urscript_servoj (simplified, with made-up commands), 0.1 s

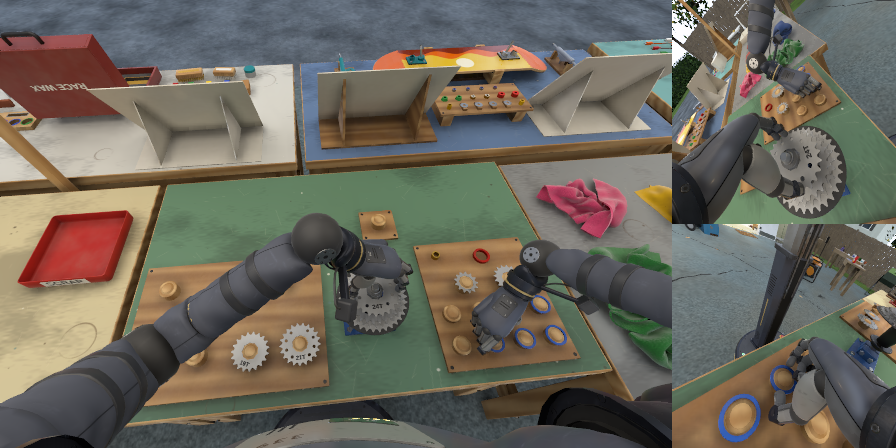R joints 27 65 -68 86 103 -77 -109, 264 -372 10, -24 -11 -97, -51 86 3, 25, tips 17 19 106, 16 74 107, 6 44 74, -10 40 66, -22 39 59. L joints 29 10 -58 112 -139 79 168, 352 -105 164, 1 -1 -100, -14 99 -1, 75, tips 15 -1 125, 24 -89 126, 6 -92 125, -10 -43 56, -22 -42 51. Torso joints 849. Base. Head -5 55. Camera 122 -6 720, 57 -5 -82, -8 -100 0
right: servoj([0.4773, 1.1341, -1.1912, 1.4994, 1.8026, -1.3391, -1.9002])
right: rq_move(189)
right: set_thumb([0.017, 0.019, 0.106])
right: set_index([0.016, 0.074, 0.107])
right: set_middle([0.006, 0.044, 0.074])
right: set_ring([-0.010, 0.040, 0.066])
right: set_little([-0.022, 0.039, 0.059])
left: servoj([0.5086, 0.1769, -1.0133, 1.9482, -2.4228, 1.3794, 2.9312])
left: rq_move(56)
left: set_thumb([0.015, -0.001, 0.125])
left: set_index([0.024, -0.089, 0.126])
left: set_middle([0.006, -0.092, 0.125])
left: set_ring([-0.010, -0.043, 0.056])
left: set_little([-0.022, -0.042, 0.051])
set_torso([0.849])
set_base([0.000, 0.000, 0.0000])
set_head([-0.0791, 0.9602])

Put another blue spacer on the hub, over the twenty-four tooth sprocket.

right: rq_move(196)
right: set_thumb([0.017, 0.022, 0.106])
right: set_index([0.017, 0.072, 0.107])
right: set_middle([0.006, 0.044, 0.073])
right: set_little([-0.021, 0.039, 0.059])
left: servoj([0.5018, 0.1796, -1.0155, 1.9388, -2.4265, 1.3674, 2.9223])
left: rq_move(96)
left: set_thumb([0.016, -0.016, 0.125])
left: set_index([0.023, -0.081, 0.126])
left: set_middle([0.006, -0.084, 0.125])
left: set_ring([-0.011, -0.043, 0.057])
set_base([0.000, 0.000, -0.0004])
